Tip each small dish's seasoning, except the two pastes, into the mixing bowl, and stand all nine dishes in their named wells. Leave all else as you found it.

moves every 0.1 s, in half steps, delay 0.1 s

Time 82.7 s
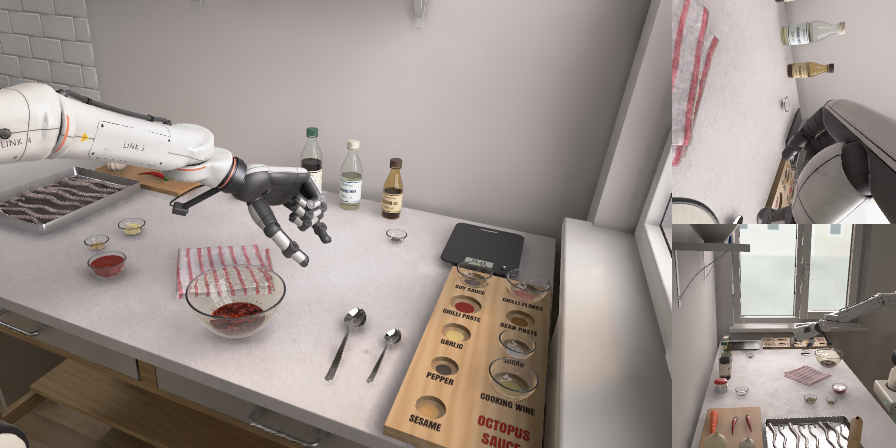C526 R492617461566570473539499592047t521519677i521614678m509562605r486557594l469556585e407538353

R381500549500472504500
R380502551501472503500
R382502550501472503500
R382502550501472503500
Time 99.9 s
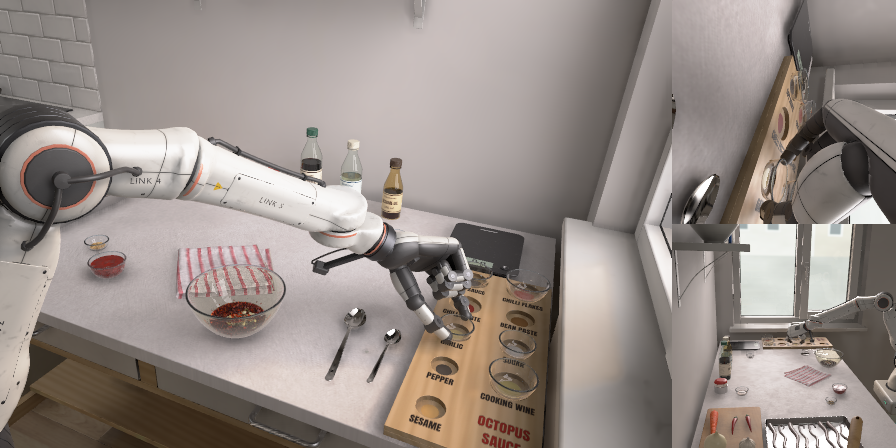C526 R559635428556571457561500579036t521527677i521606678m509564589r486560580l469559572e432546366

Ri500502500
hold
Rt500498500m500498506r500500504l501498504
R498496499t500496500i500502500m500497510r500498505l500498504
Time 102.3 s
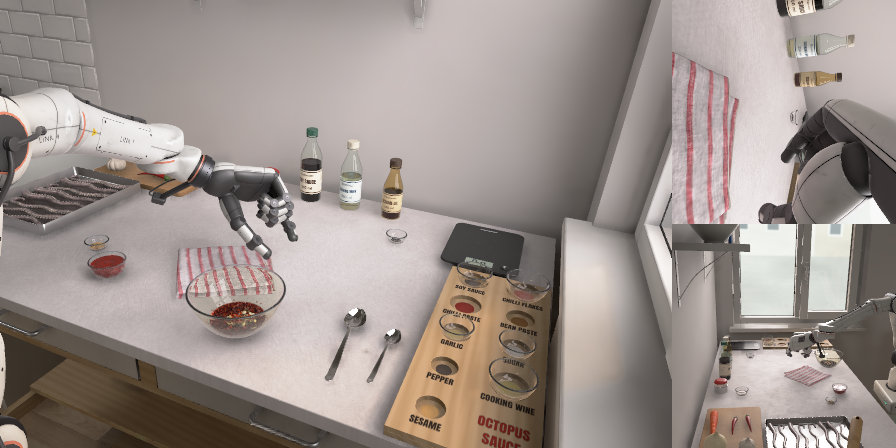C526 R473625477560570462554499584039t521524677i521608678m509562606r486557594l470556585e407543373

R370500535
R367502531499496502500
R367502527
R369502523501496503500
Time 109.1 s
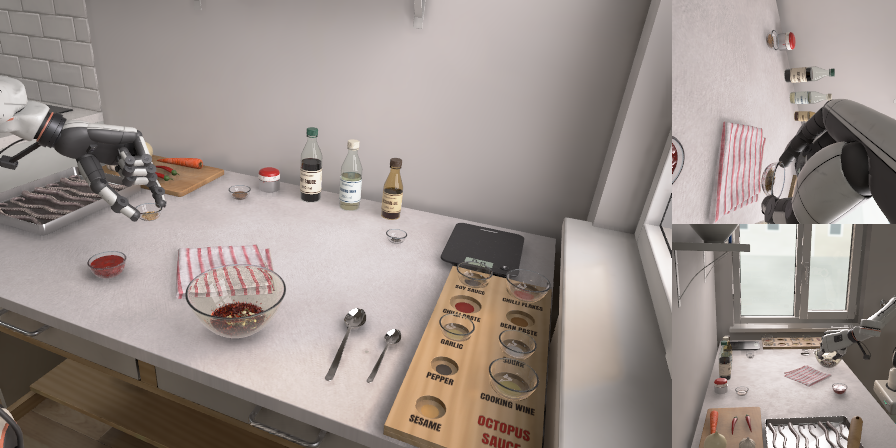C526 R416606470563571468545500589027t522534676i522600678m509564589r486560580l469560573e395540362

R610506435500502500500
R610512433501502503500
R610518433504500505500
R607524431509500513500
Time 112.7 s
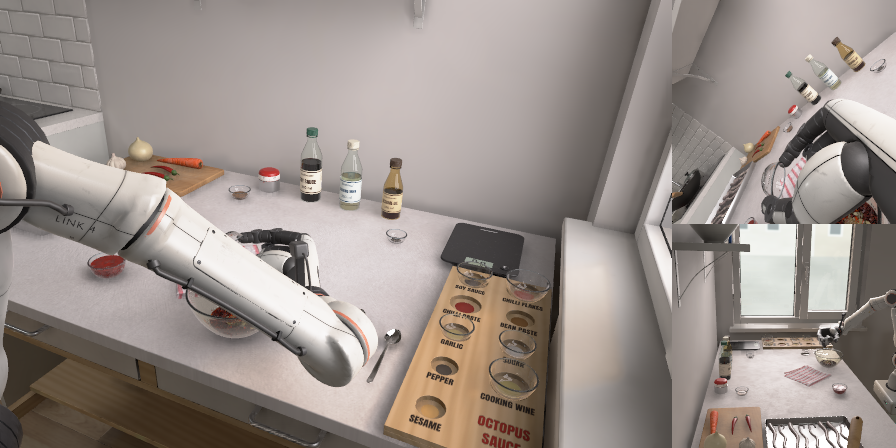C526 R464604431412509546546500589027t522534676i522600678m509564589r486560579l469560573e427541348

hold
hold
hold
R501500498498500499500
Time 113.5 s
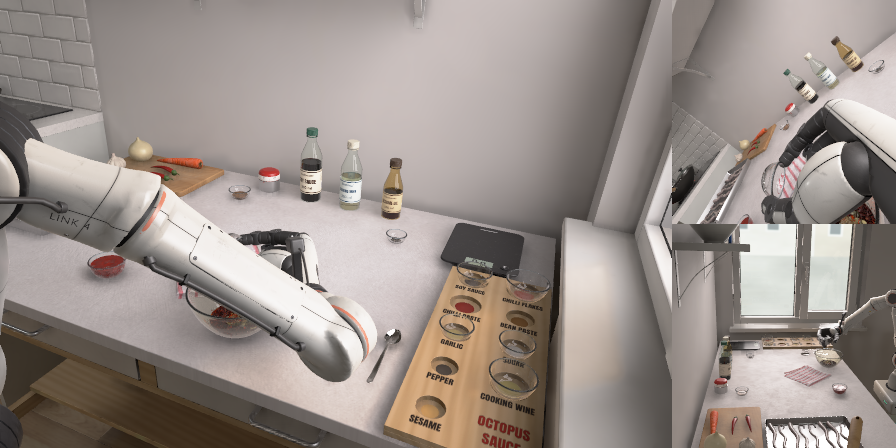C526 R464606431413519546547500588027t522534676i522600678m509564589r486560579l469560573e423540347

R495526502475500452500
R492522503472500445500
R489516504470500444500
R488504505471500443500
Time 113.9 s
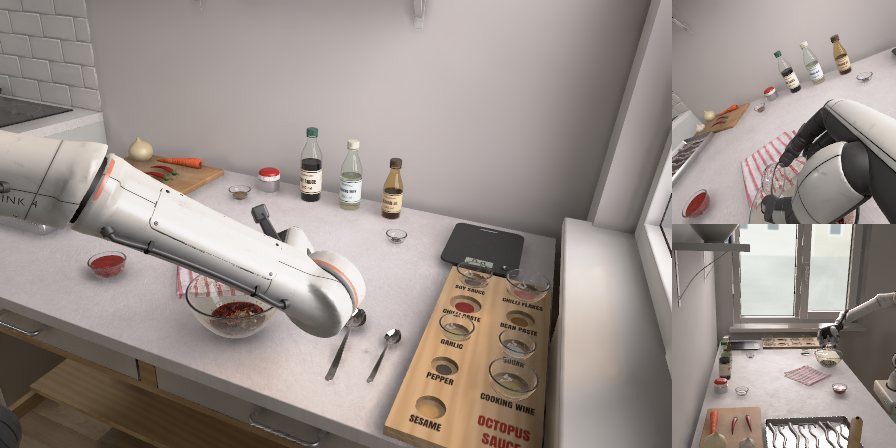C526 R464613431426556538546501589027t523534677i522601678m509564589r485561580l469560573e408538343

R488496505471500443500
R488490505472502441500
R490490506474502442500
R495486504471500443500
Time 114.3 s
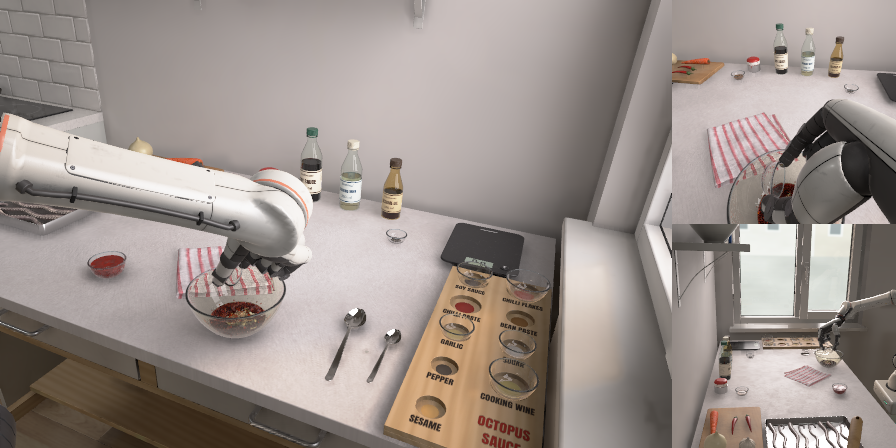C526 R463615432457588522546501589027t523534677i522601678m509564589r485561580l469560573e390538334

R510482498472502445500
R534474486474504446500
R555468472475506447500
R575468458475508452500
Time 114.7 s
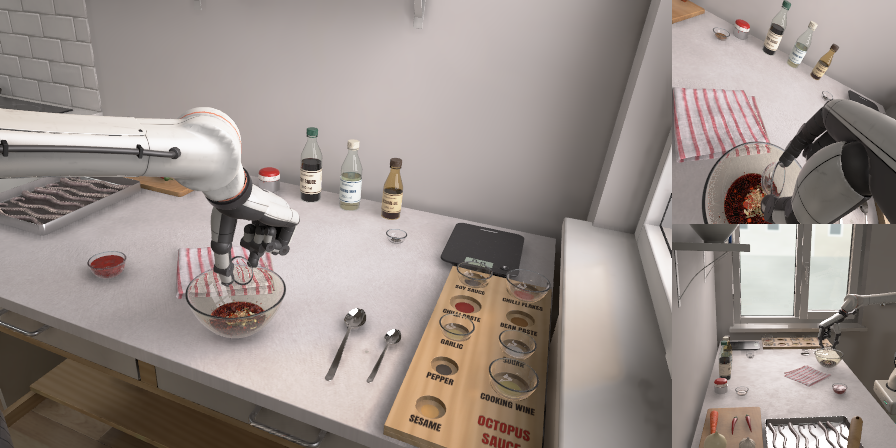C526 R470611429496600502548500587027t523534677i522601678m509564589r485561580l469560573e385541325

R590470447475512456500t499512498i501487498
R598478444473514460500
R599488443471514460500
R599500443467514459500
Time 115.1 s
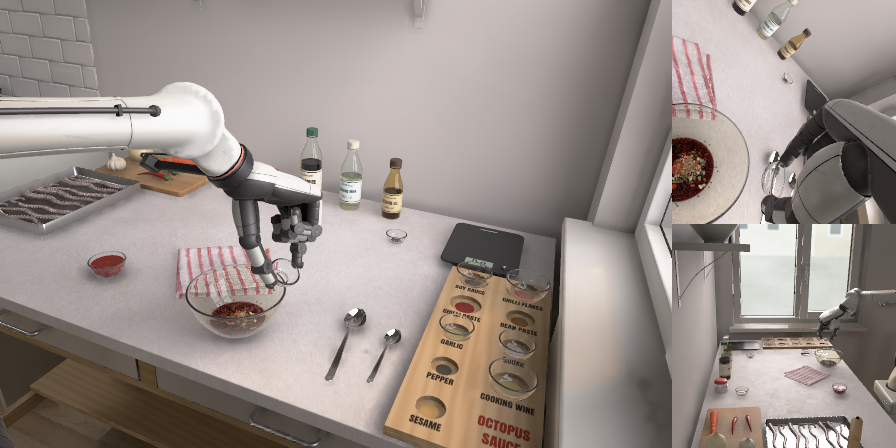C526 R491605417527595483556499583027t522534677i521601678m509564589r485561580l469560573e386540325

R599510443468514457500
R601526443469516460500
R599538443473516466500
R594554438480514478500
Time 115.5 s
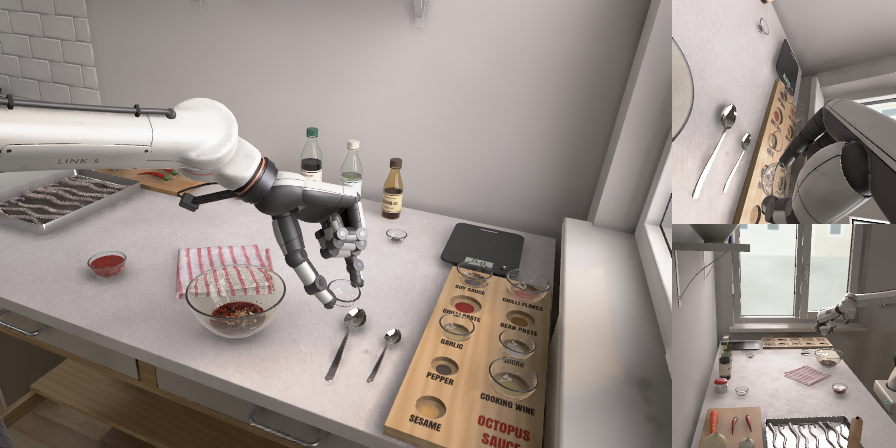C526 R513607404548578460564499577027t522534677i521601678m509564589r485561580l469560573e392539331

R592564434488514489500
R585572435494514495500
R576576440497512496500
R557566450499508497500
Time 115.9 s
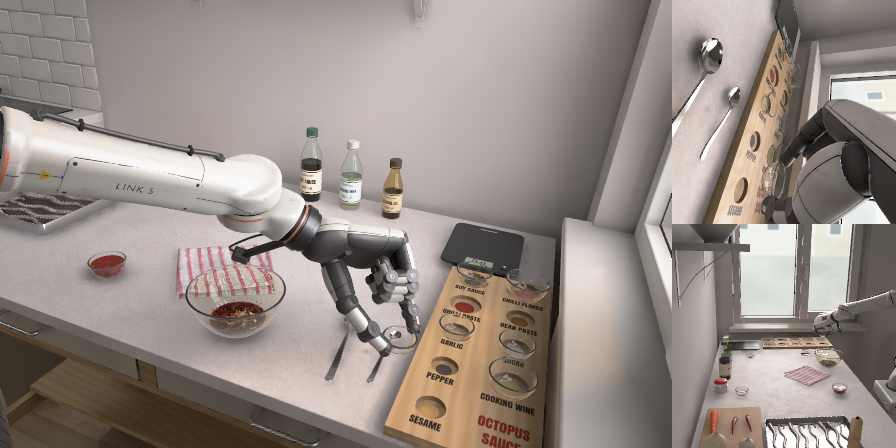C526 R532620391549571450571500570027t522534677i521601678m509564589r485561580l469560573e401537341

R539552464498506499500
R521532477
R510518485
hold
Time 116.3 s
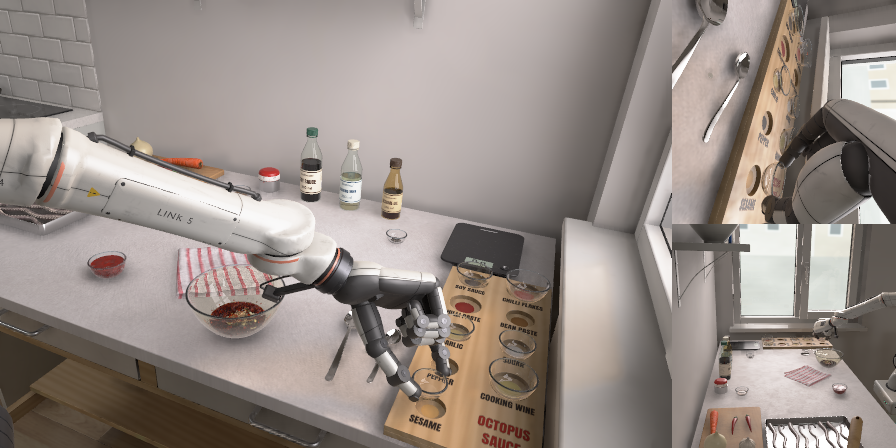C526 R540629385548571448573500568027t522534677i521601678m509564589r485561580l469560573e406537344

hold
hold
hold
hold
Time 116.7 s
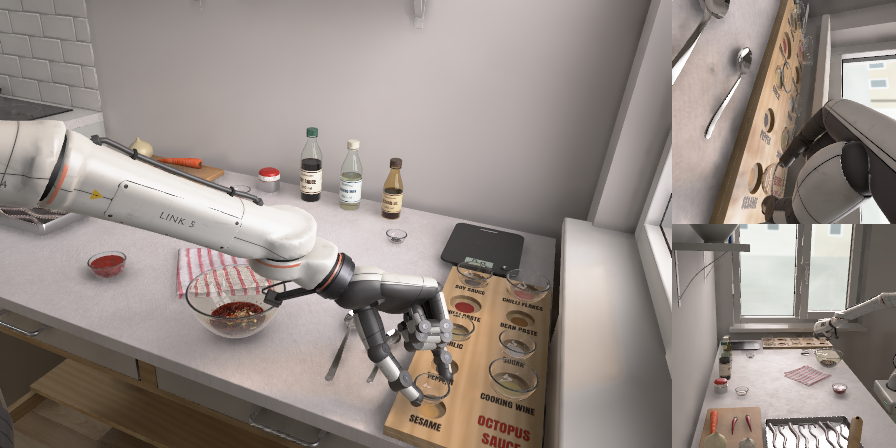C526 R540629385548571448573500568027t522534677i521601678m509564589r485561580l469560573e406537344

hold
hold
R501500498
hold
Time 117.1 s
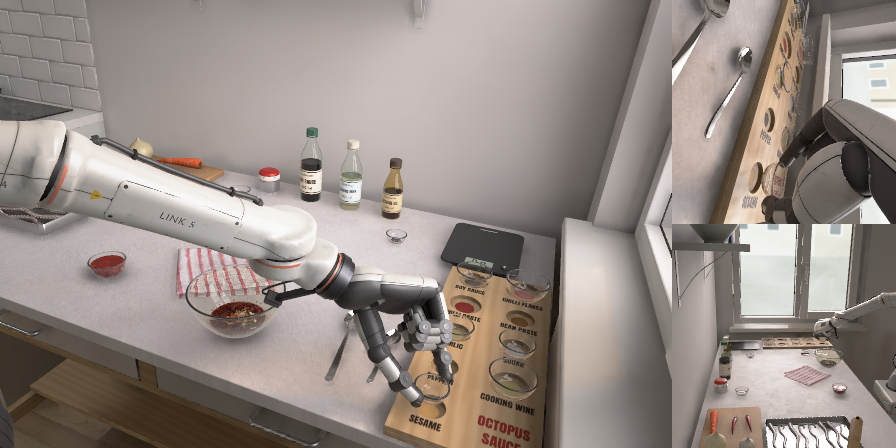C526 R540629384548571448574500568027t522534677i521601678m509564589r485561580l469560573e406537344

hold
hold
R499504497
R502510496
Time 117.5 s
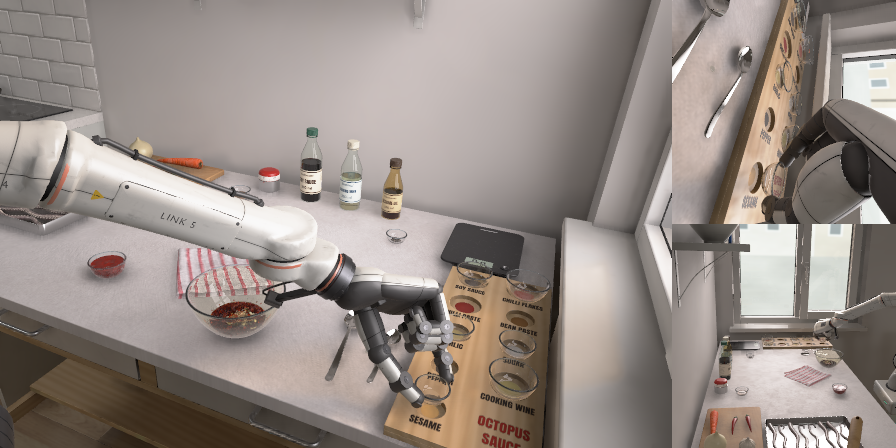C526 R540629384548571448574500568027t522534677i521601678m509564589r485561580l469560573e407537344

R502516496
R502518496
R501518498
R501516498501500498500
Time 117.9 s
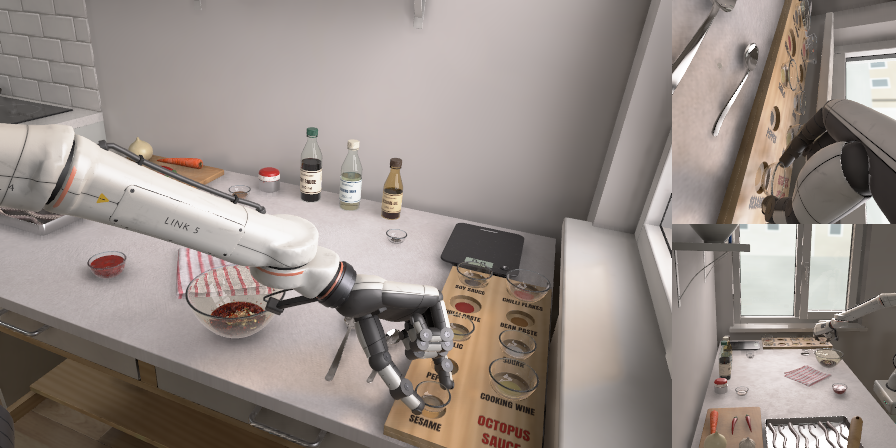C526 R541633384548571448574500568027t522534677i521601678m509564589r485561580l469560573e409538345

hold
R498502499
hold
hold
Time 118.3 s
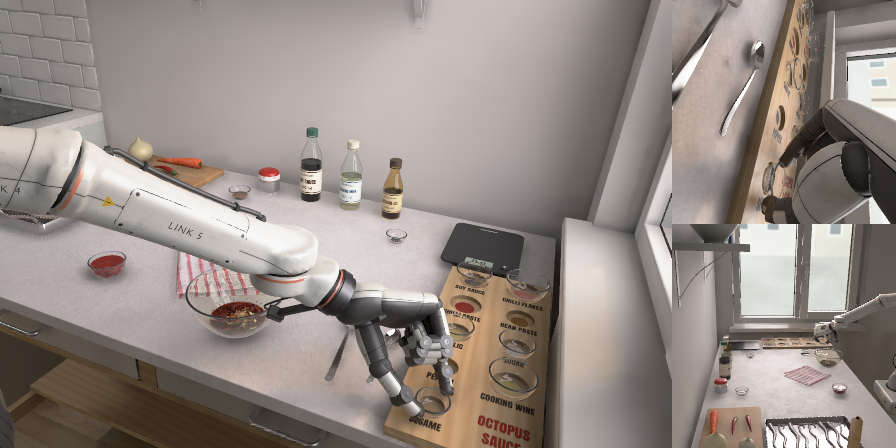C526 R541635383548571448574499568027t522534677i521601678m509564589r485561580l469560573e409538345

hold
Rt500506499i501493499
Rt500501500i500499500
Rt500499500i500501500
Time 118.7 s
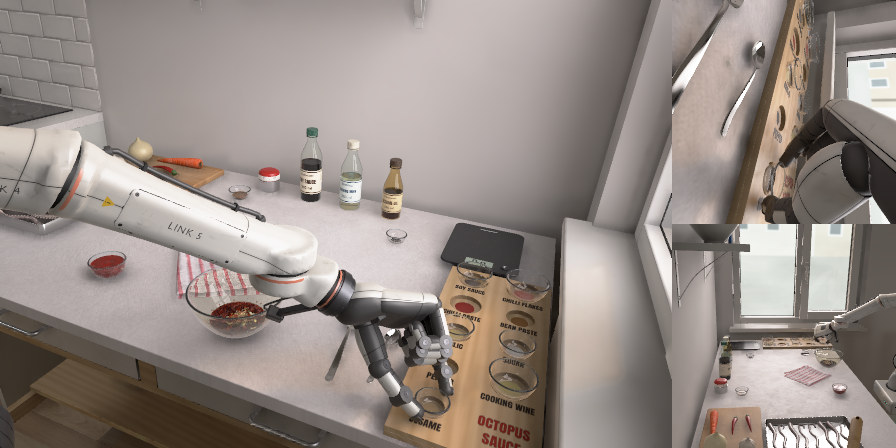C526 R541635383548571448574499568027t522534677i521601678m509564589r485561580l469560573e409538345

Rt500499500i500502500
Rt500498500i500502500
Rt500497500i500502500
Ri500502500
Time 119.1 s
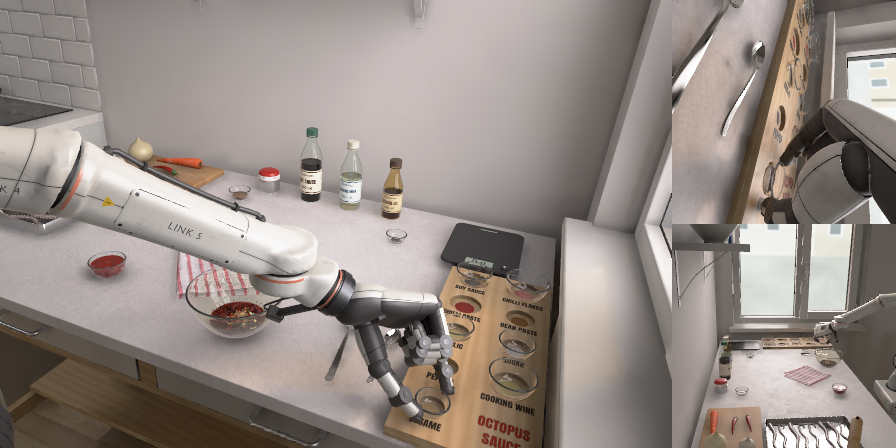C526 R541635383548571448574499568031t521531677i521604678m509564589r485561580l469560573e409538345

Ri500501500m500498506r500499502l501497503
Ri500499500m500497510r500497509l500498504
Rm500497511r500499507l501497508
Rt500497500i500501500m500500509r500499504l501499505
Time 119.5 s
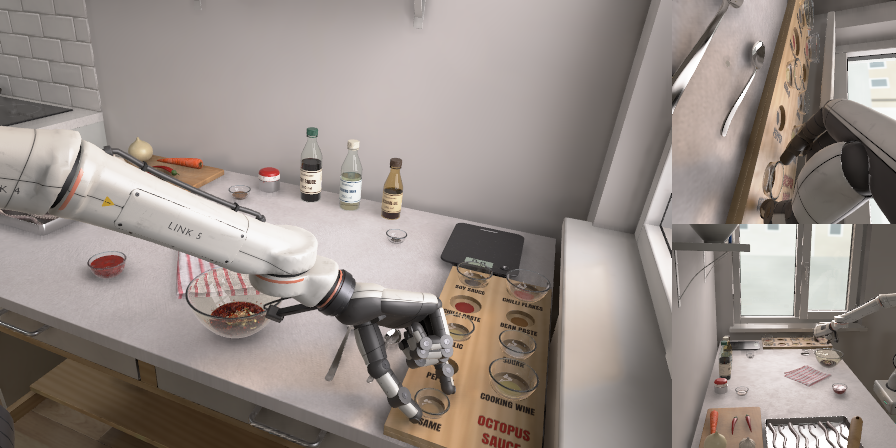C526 R541635383548571448574499568032t521529677i521604678m509561597r486558585l469557576e409538345

R500496500m500501506r500500503
R498488504t500498500m500500503r500500503l501500502
R499480511m500500502r500500503l500500502
R499474529r500500503l500500502
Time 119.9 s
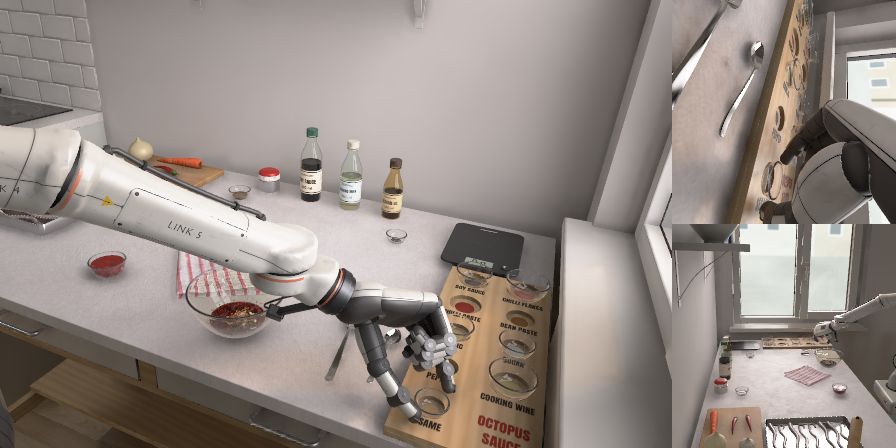C526 R541634384548571448574499568035t521527677i521606678m509561604r486558590l470556581e408538345

R500472549500496500500r500500503l500500502
R498474575500492500500t500497500i500503500r500500502l501500502
R498480597500490500500r500499502
R496486614500486500500t500498500l501499501
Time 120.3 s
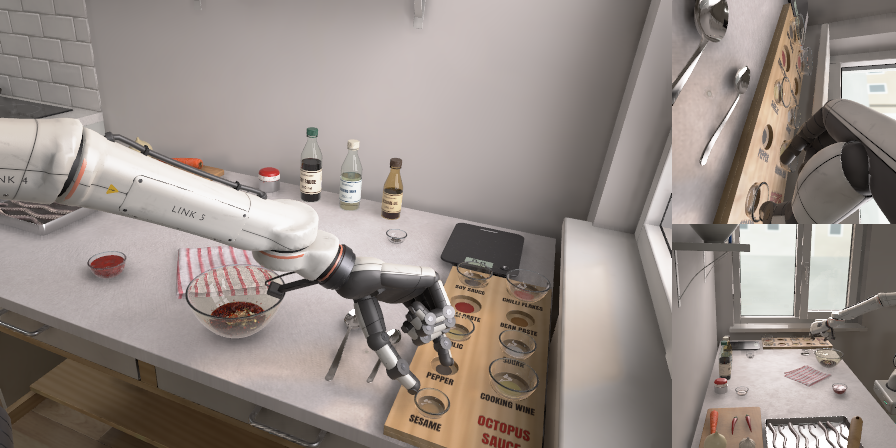C526 R541628397550571450571499570037t521525677i521607679m509561605r486558593l469556584e411538348

R495488621500482500500
R497488622502480501500
R497488624502478501500
R497492622503478499500
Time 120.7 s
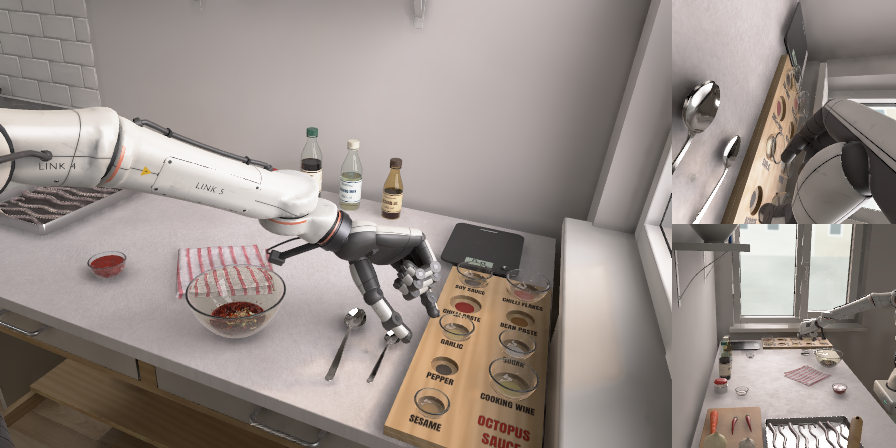C526 R540626424555571456562500579039t521524677i521609678m509561605r486557594l470555585e418540357

R497494622503478499500
R497494622503476499500
R497496622503476499500
R497496622503476499500
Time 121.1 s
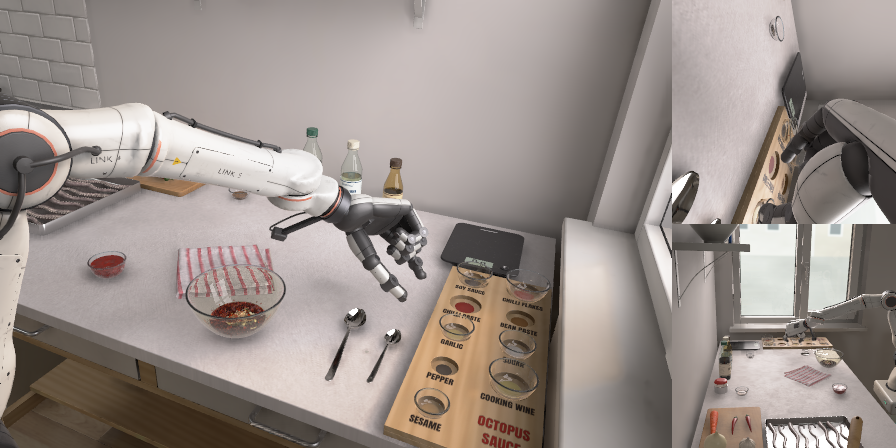C526 R540625448561571464550501587039t521524677i521609678m509561605r486557594l470555585e423543365

R499498621503476499500
R499498621503476499500
R499502621503476499500
R499502621504476497500
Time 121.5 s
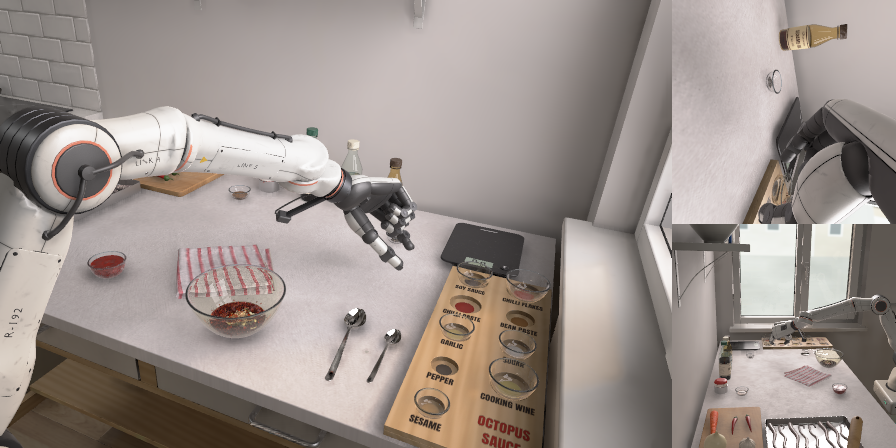C526 R540625478566571476533501594039t521524677i521609678m509561605r486557594l470555585e431553382

R500504619504478497500
R499506616503482499500
R501508613503484499500
R501506595504486497500
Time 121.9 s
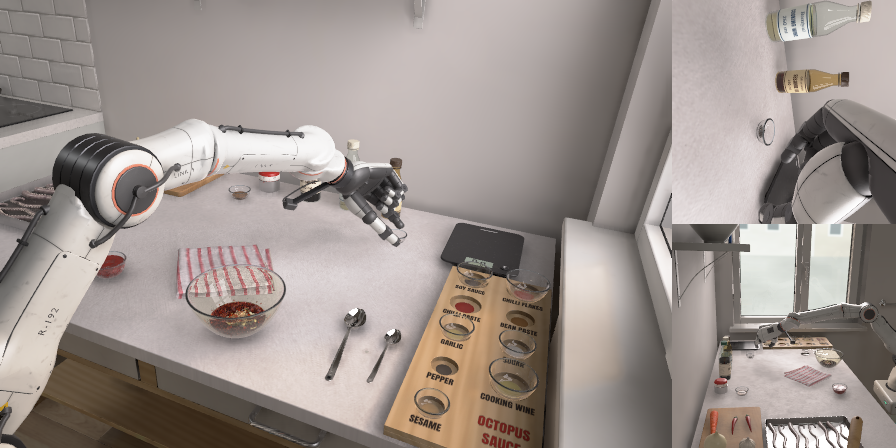C526 R539627502569571484521501598039t521524677i521609678m509561605r486557594l470555585e436562393

R502504571504488497500
R502500544
R503500521
R504498506
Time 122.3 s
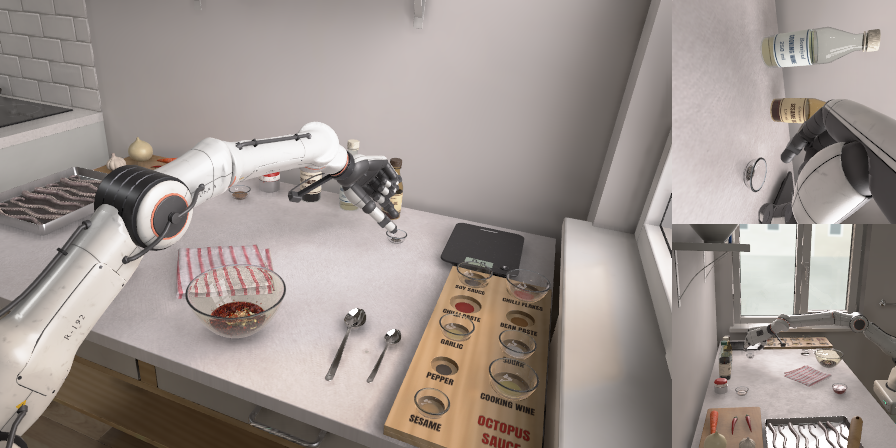C526 R539629519570571489514501599039t521524677i521609678m509561605r486557594l470555585e440576404

R503496499503498499500
hold
hold
hold
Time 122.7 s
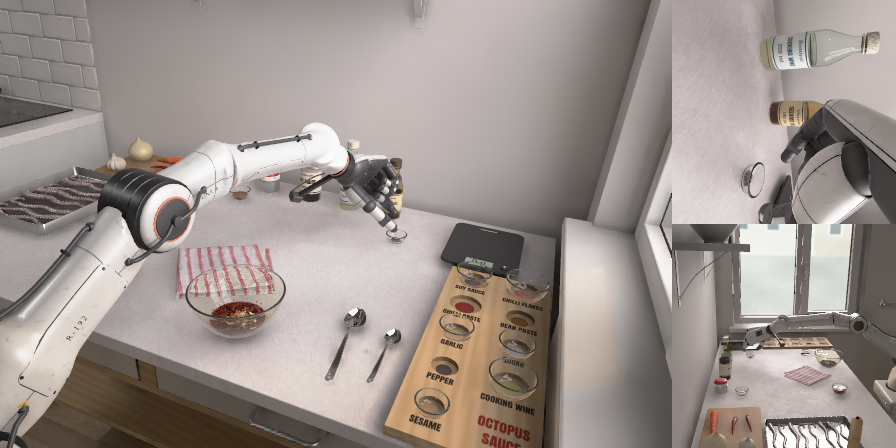C526 R539629520570571491513500599039t521524677i521609678m509561605r486557594l470555585e440576404

hold
R501496498
hold
R501496498
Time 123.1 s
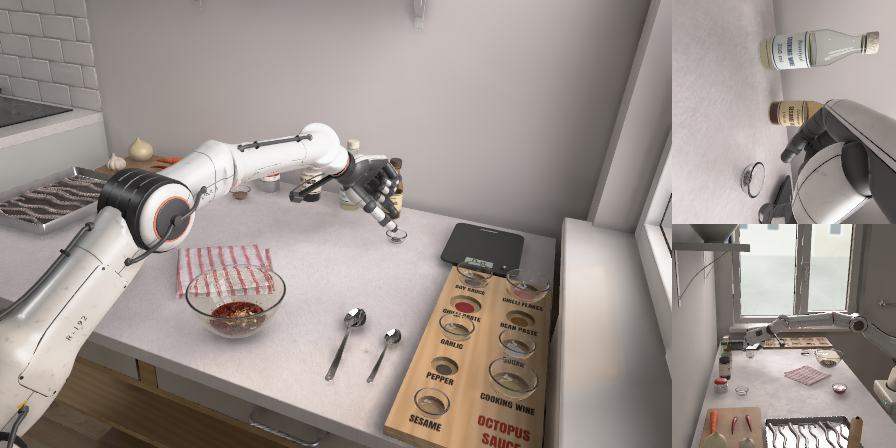C526 R540629520570571491513500599039t521524677i521609678m509561605r486557594l470555585e440576404

hold
hold
R499498497
R501504498
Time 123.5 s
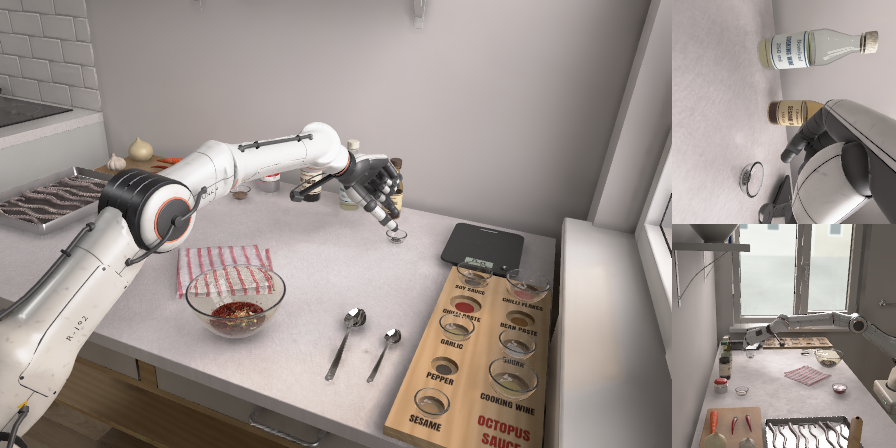C526 R540628520570571491513500599039t521524677i521609678m509561605r486557594l470555585e440576404

R504516497
R507526499
R509532500
R509530500
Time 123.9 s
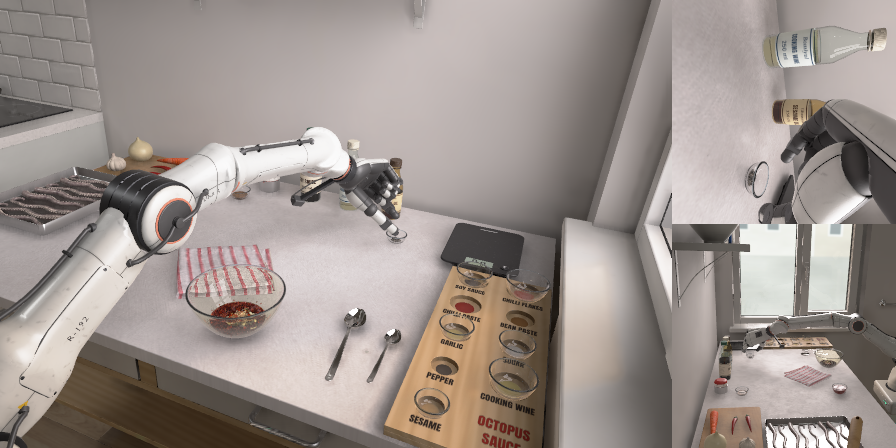C526 R541632520570571491513500599039t521524677i521609678m509561605r486557594l470555585e441577404

R506526496
R504516497t500504499i500496499
R502510496t501508499i501492499m500500498r500500498l500501498
R501504498t500503500i500497500m500501500r500500499l500501500
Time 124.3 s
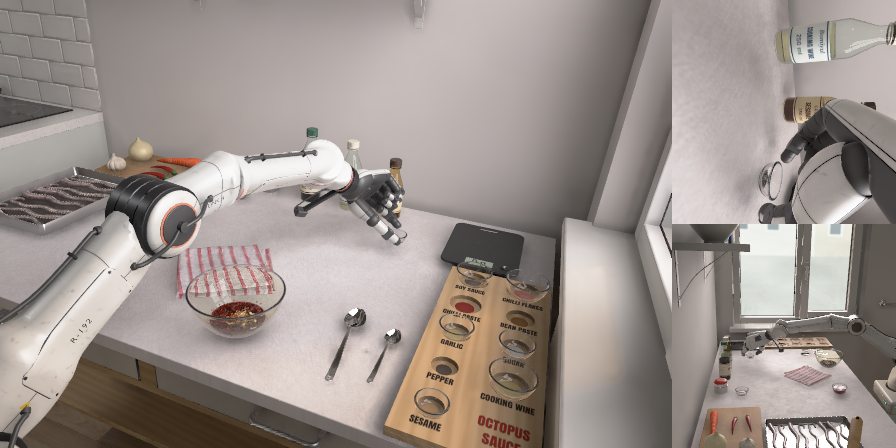C526 R542638520570571491513500599038t521525677i521608678m509561605r486557594l470555585e442578405

Rt500506500i500495500m500500498r500500498l500501499
Rt499497500i499502500m500500502r500500501l500500501
Rt500501500i500498500
Rt500504500i500495500
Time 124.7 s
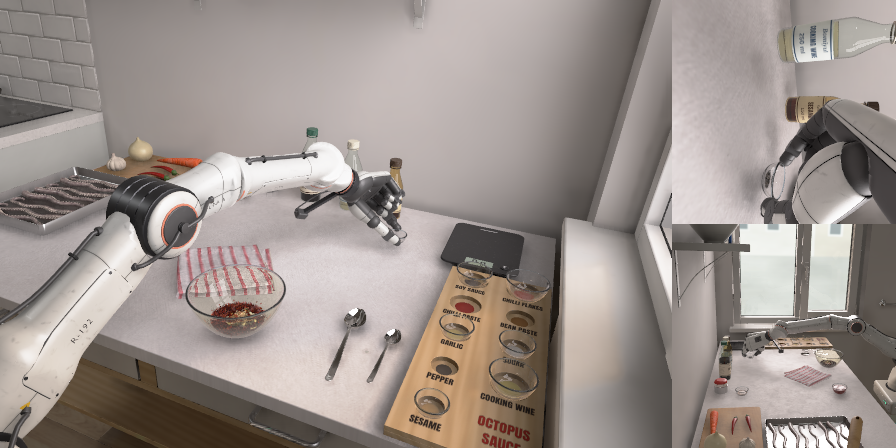C526 R542638520570571491513500599031t521530676i521603678m509561604r486557593l469556584e442579405

Rt500504500i500495500
Rt500499500i500499500l501500500
Rt500503499i500496499m500500499
Rt501509498i501491498m500500496r500500496l501500496
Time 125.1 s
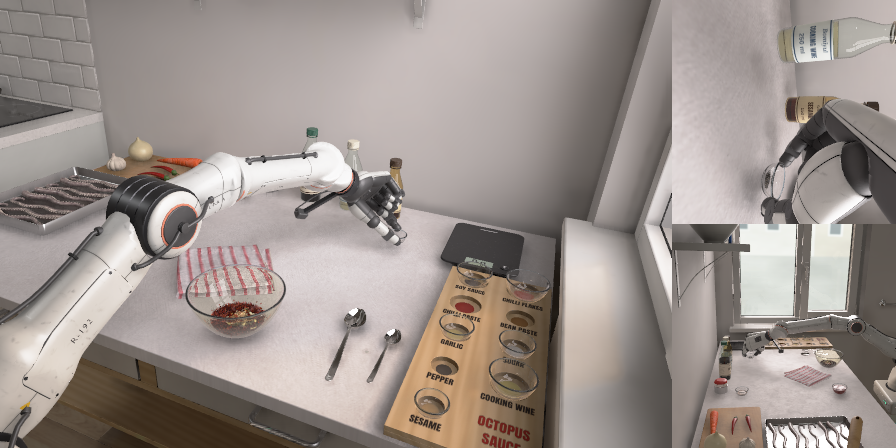C526 R542638520570571491513500599029t521531677i521601678m509561605r486557593l469556584e442579405

Rt501513498i501488498m500499495
R501492498m500500495r500500496
R501484498m500500495r500500496l501501496
R499472497m500500495r500501496
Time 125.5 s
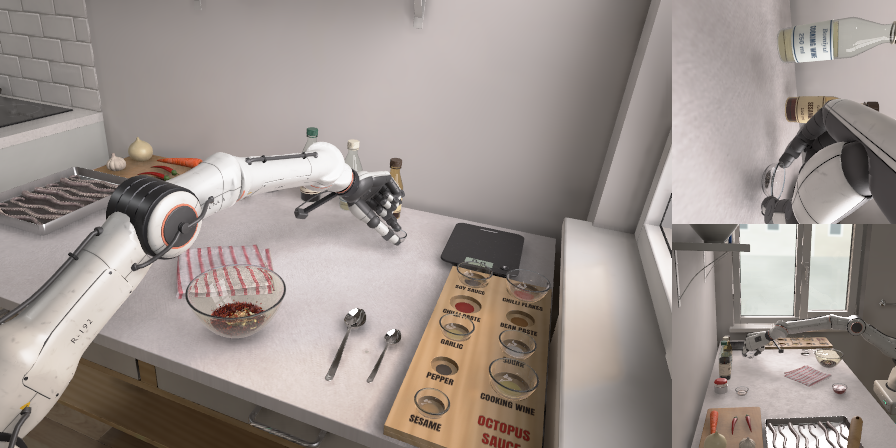C526 R542638520570571491513500599026t522533676i521600678m509561600r486557589l470556581e442579405

R497464496i502489498m500500496r500501496l501501497
R499456497m500500496r500501496l500501497
R498456499m500500496r500501496l500501497
R499472497m500500496r500501496l500501497
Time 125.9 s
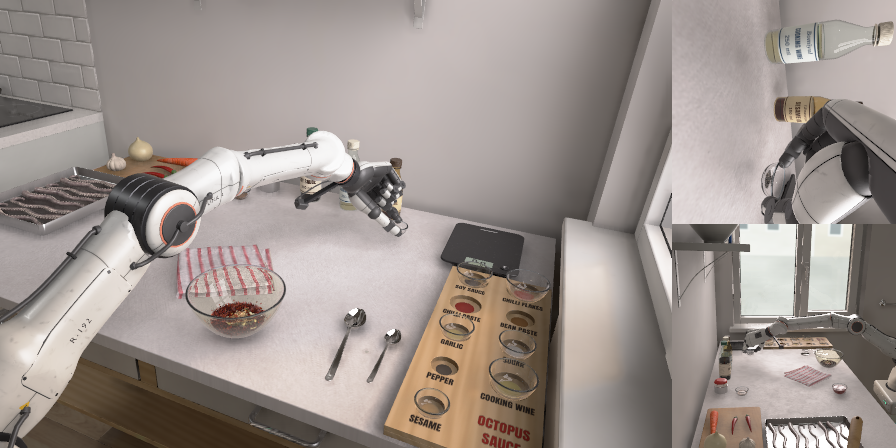C526 R542630520570571491513500599026t522533676i522600678m509561594r486558584l470558576e442578404

hold
Rm500502498r499502498l500501498
hold
R498496499
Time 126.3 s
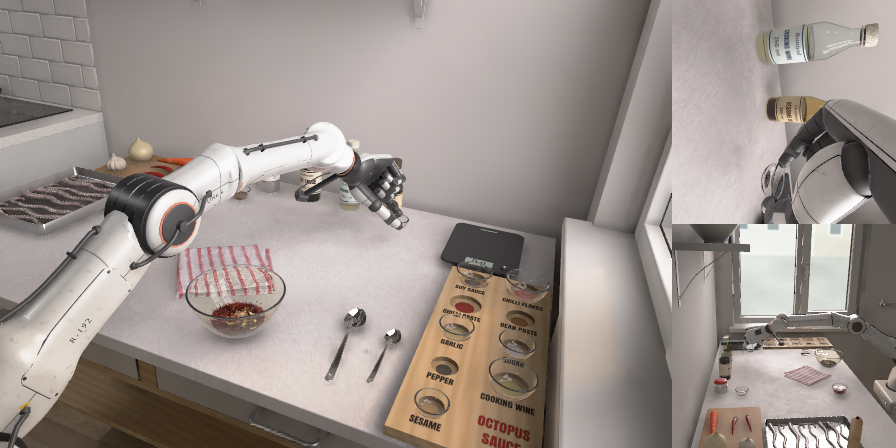C526 R542628520570571491513500599027t522533676i522600678m509562590r486559581l469559573e442578404

R496492495m500501499r500502499
R490486488
R477470475500502500500
R460456459500506500500
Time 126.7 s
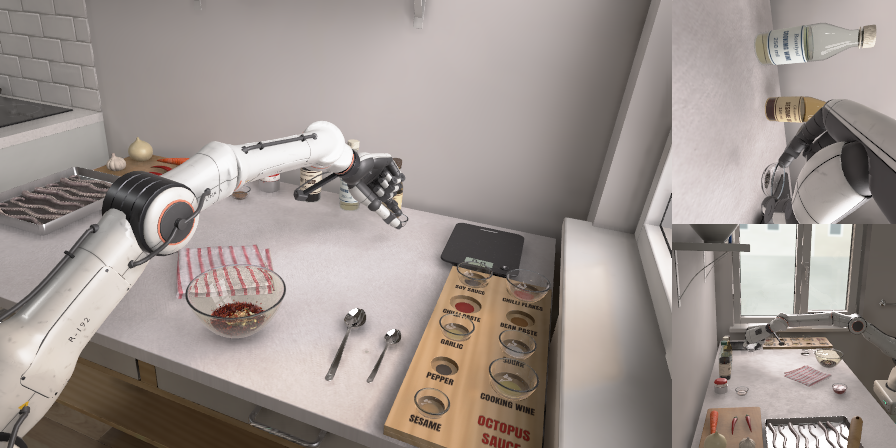C526 R542627519570571491513500599028t522533676i522600678m509564589r486561580l469559572e441576403

R442442441500508500500
R430436426499508502500
R423436418499510502500
R420444414499514502500
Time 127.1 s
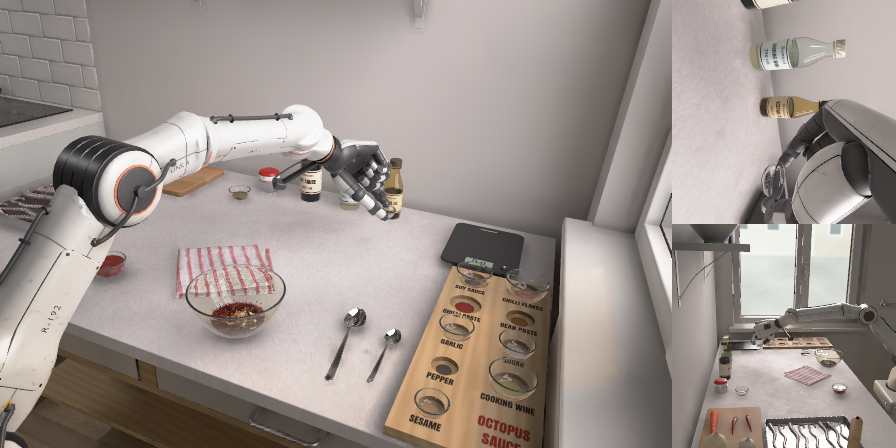C526 R530616508570570489517499599028t522533676i522600678m509564589r486561580l469559572e431559392

R415460412497514501500
R414470409496514503500
R412482408496516503500
R412490408496516503500
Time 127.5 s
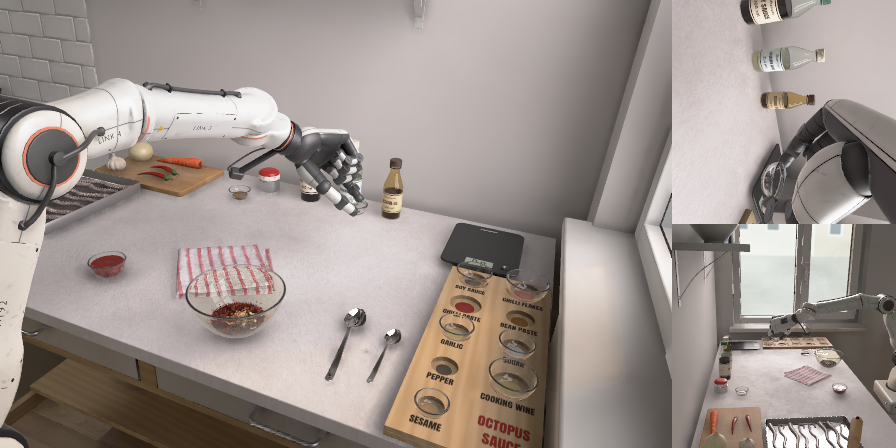C526 R512606489569570483525498597028t522533676i522600678m509564589r486561580l469559572e418545374

R410500407496516503500
R411506405498516504500
R411514405497516505500
R414520405498514508500
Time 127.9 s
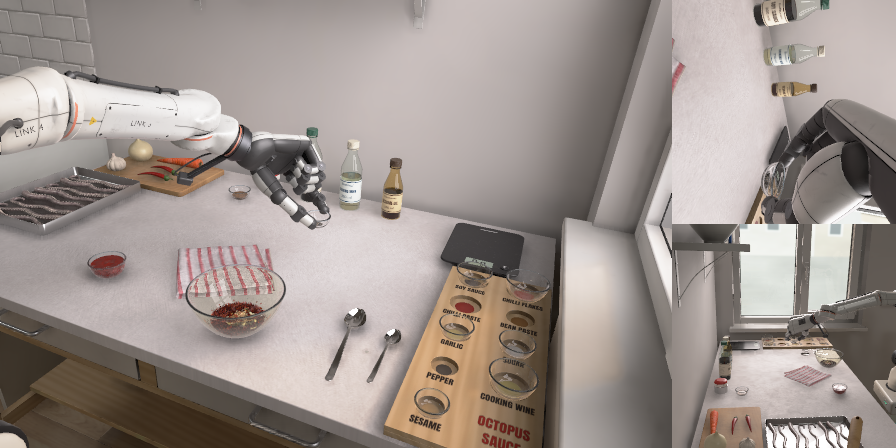C526 R491606466567571476536498593028t522533676i522600678m509564589r486561580l469559572e405538351

R415526403504514518500
R421530404510512530500
R434534410514510543500
R448534422519508550500
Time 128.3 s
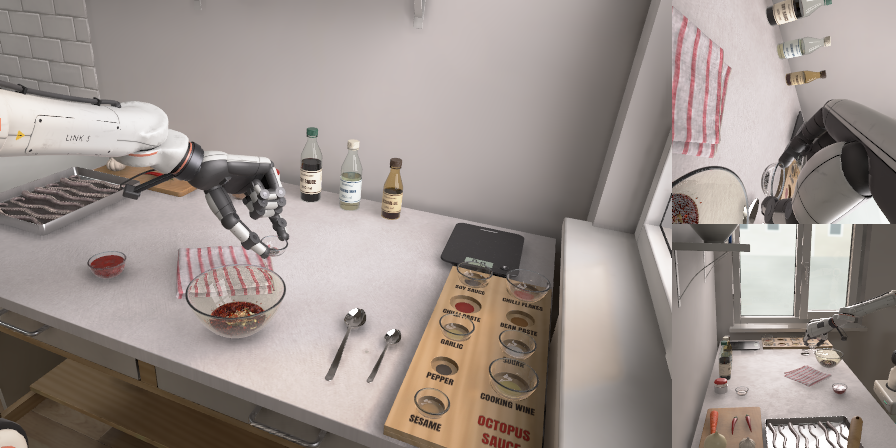C526 R474612448557578475542498591028t522533676i522600678m509564589r486561580l469559572e400538334

R467528445520506548500
R484522465519502546500
R496522478518502543500
R502520483519502541500
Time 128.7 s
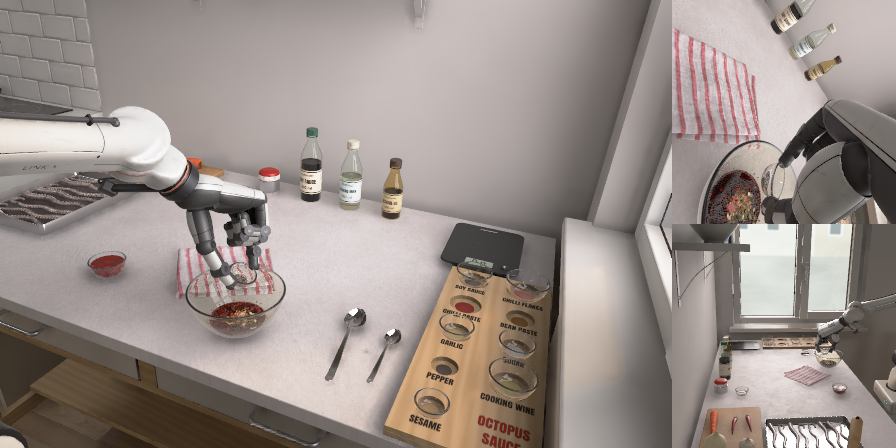C526 R465619436527595487546499589028t522533676i522600678m509564589r486561580l469559572e392540321

R505518485520500539500
R507516486519500539500
R508516484519500541500
R508512484522500545500
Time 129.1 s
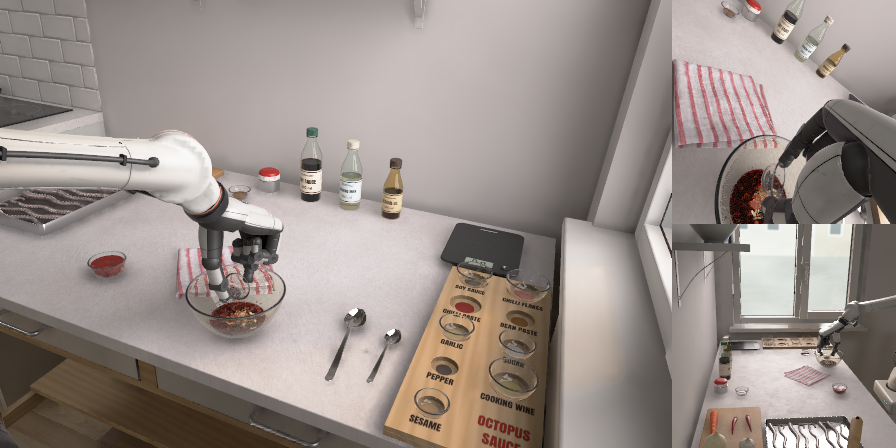C526 R463624433494600503546500589028t522533676i522600678m509564589r486561580l469559572e388540326

R507506486525502548500
R508500488527502549500t502512498
R512490490527500549500
R513478493524500550500
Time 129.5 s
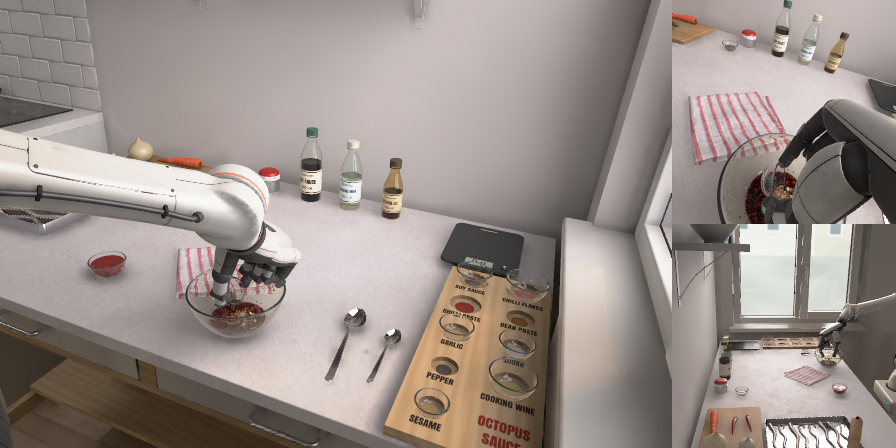C526 R463624432461589521546499589027t522533676i522600678m509564589r486561580l469559572e394538337

R510470494524500550500
R510466494524500550500
R507466495524498550500
R506468496524498550500
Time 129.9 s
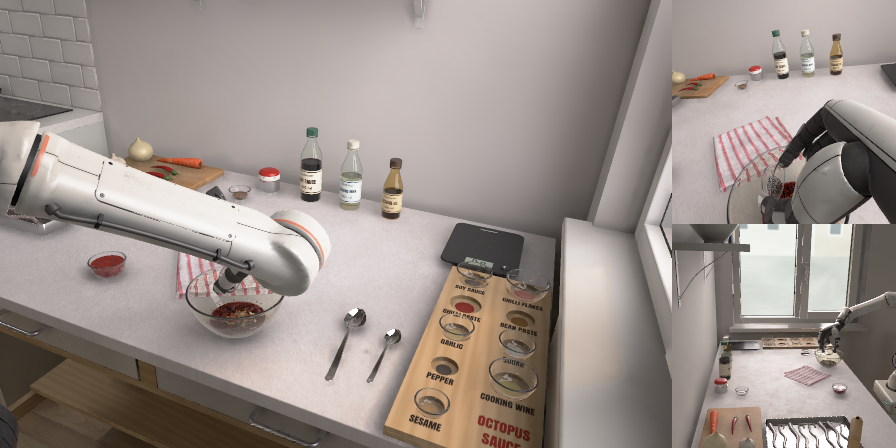C526 R464616431433565536547499588027t522533676i522600678m509564589r486561580l469559572e408538343

R504472497524498550500
R504472497526498551500
R502476496523498548500
R501480498519498541500
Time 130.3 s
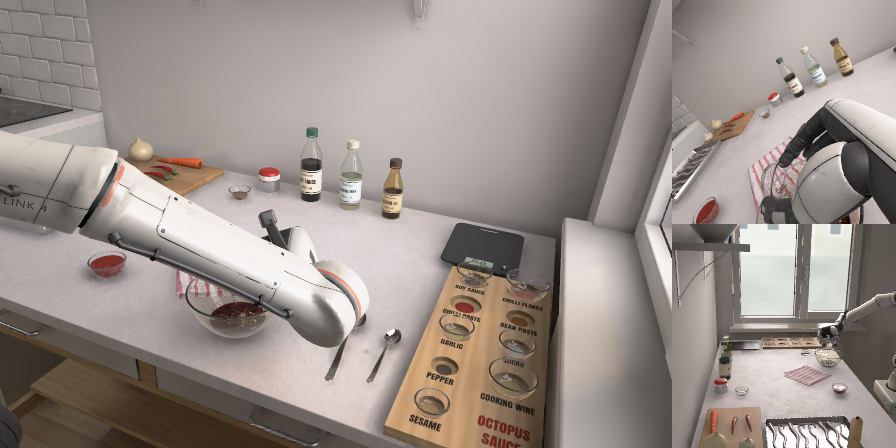C526 R464608431416529545547499588027t522533676i522600678m509564589r486561580l469559572e421540347

R498486499513498531500
R498494499506500519500
R498496499503500508500
hold
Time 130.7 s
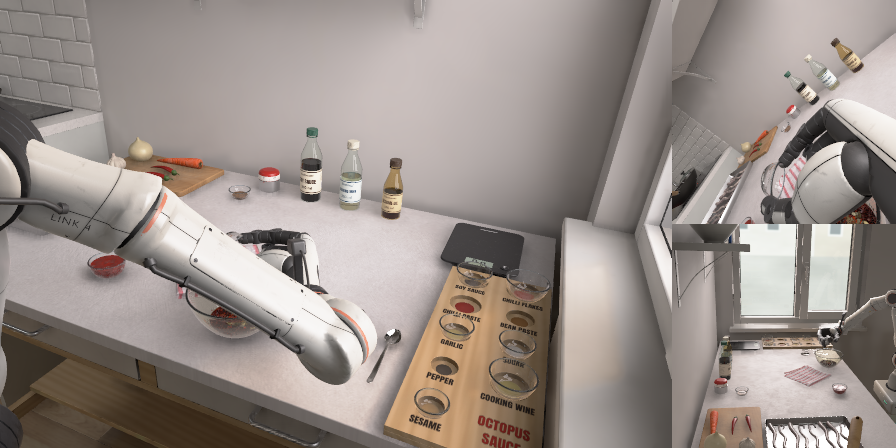C526 R464604431412509547547500588027t522533676i522600678m509564589r486561580l469559572e426541348

hold
R497500501
hold
R498500499
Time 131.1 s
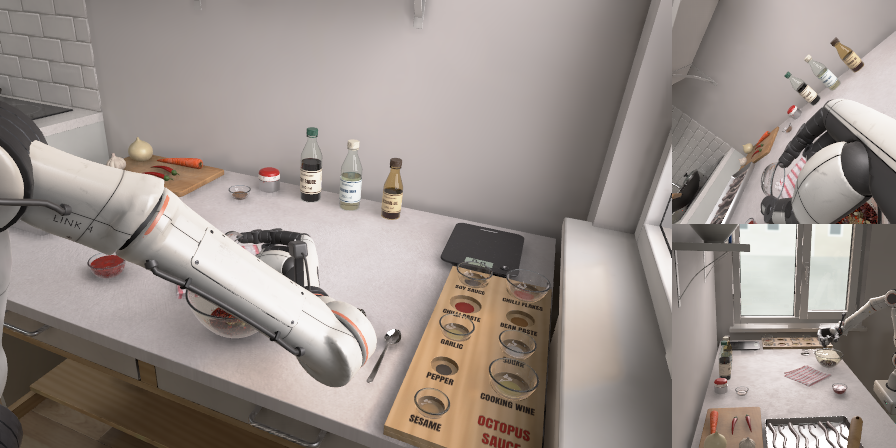C526 R464604431412509547547500588027t522533676i522600678m509564589r486561580l469559572e426541348

R498502499499498497500
R498506499494498486500
R497512501489500474500
R496518500481500463500
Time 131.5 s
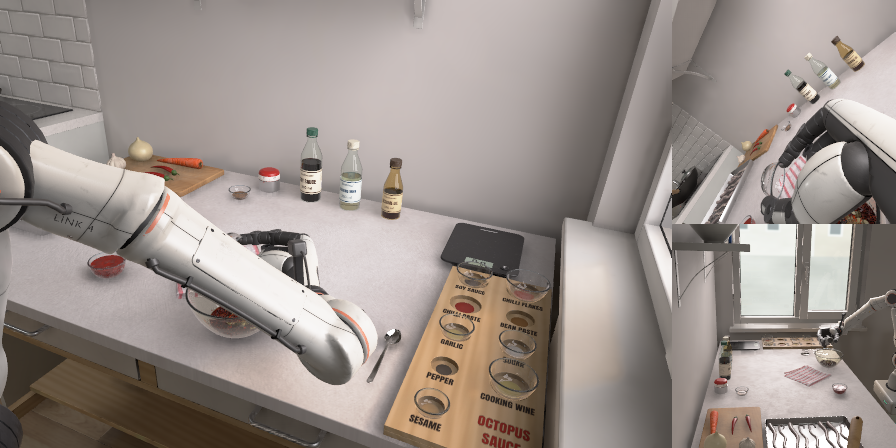C526 R464605431412516545546500589027t522533676i522600678m509564589r486561580l469559572e424540348

R495526502476500454500
R494524504474502446500
R492520503472502445500
R489508504471500443500
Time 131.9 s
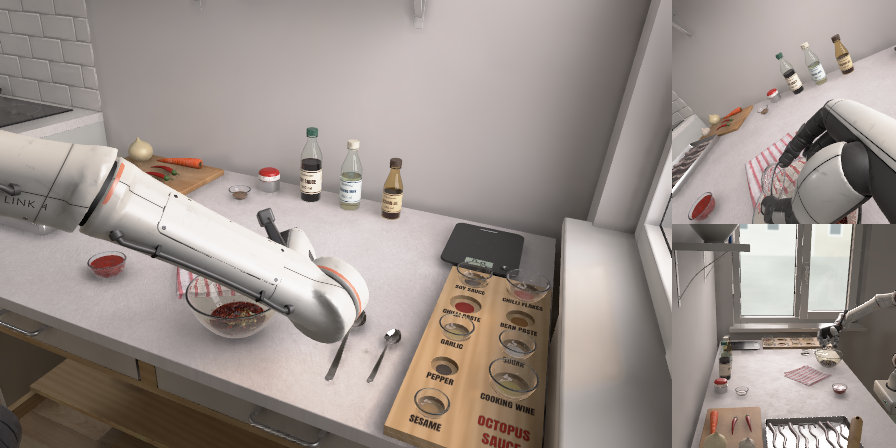C526 R464613431424552539546500589027t522533676i522600678m509564589r486561580l469559572e410538344

R488498505469500442500
R488492505472502441500
R488490505472502441500
R495486506469502442500
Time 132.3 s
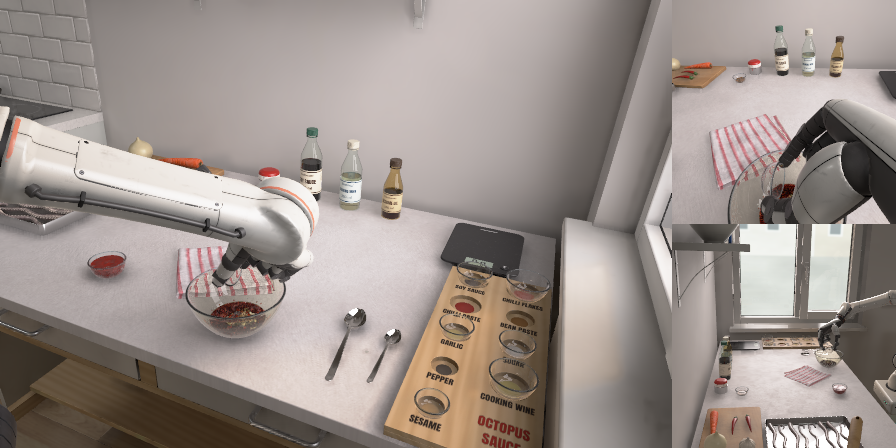C526 R463615432454586523546501589027t522533676i522600678m509564589r486561580l469559572e392538335

R506482505471504443500
R528476503472508445500
R552472495473516451500
R571470489474522458500
